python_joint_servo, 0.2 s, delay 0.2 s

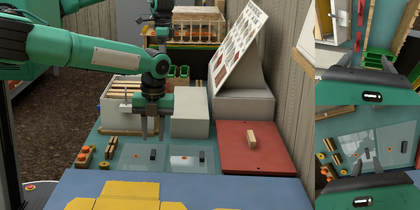R joints 108 61 -121 104 -85 73 -50, 557 -379 852, -1 1 -100, 100 -1 -1, 34. L joints 107 38 -106 108 -79 81 -113, 547 150 940, 0 0 -100, 0 100 0, 88. Torso joints 553. Base. Camera 652 -1400 1344, -8 93 -36, 100 8 0
right.servo_j([1.888, 1.069, -2.118, 1.822, -1.478, 1.277, -0.865])
right.gripper.move(0.034)
left.servo_j([1.872, 0.666, -1.851, 1.892, -1.377, 1.408, -1.964])
left.gripper.move(0.088)
torso.move(0.553)
base.move(0.000, 0.000, 0.000)

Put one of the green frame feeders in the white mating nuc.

right.servo_j([1.887, 1.068, -2.119, 1.821, -1.478, 1.276, -0.866])
left.servo_j([1.838, 0.764, -1.891, 1.819, -1.421, 1.393, -2.129])
